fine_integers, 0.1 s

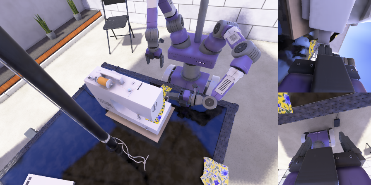R 395 -168 801, 0 0 -100, 0 -100 0, 94. L 593 21 780, 9 -98 -15, 1 -15 99, 5. Camera 1037 217 1477, -44 -42 -79, -51 85 -17
39528,-16793,80055,-31413,4,7,9400,59342,2112,78026,17250,783,681,514

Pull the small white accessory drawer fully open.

39510,-16798,80067,-31413,4,-2,9400,58787,2151,78048,17437,751,655,34
